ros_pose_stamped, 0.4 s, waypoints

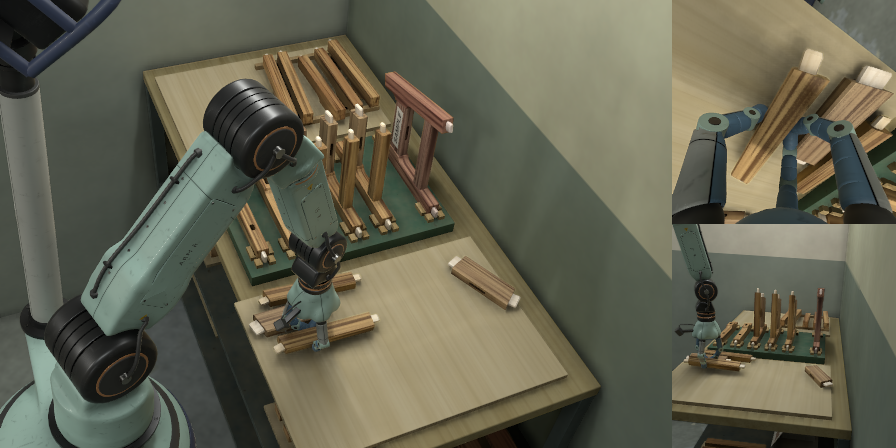R 365 118 40, 1 0 -100, 2 100 0, 21, tips 0 -28 146, 6 12 140, -6 12 140. Base. Camera -34 -730 1315, 31 62 -72, 92 -39 7
pose: {position: {x: 0.3648, y: 0.1183, z: 0.0399}, orientation: {x: 0.009, y: 1.000, z: 0.002, w: 0.003}}
gripper: {position: 0.0209}
thumb: {thumb_x: 0.0000, thumb_y: -0.0285, thumb_z: 0.1463}
index: {index_x: 0.0058, index_y: 0.0121, index_z: 0.1400}
middle: {middle_x: -0.0057, middle_y: 0.0122, middle_z: 0.1401}
base: {forward: 0.0000, left: 0.0000, turn_left: 0.000}

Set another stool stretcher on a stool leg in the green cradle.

pose: {position: {x: 0.3664, y: 0.1511, z: 0.0959}, orientation: {x: 0.225, y: 0.965, z: 0.089, w: 0.101}}
gripper: {position: 0.0060}
thumb: {thumb_x: 0.0000, thumb_y: 0.0051, thumb_z: 0.1285}
index: {index_x: -0.0121, index_y: -0.0070, index_z: 0.1234}
middle: {middle_x: 0.0121, middle_y: -0.0069, middle_z: 0.1235}
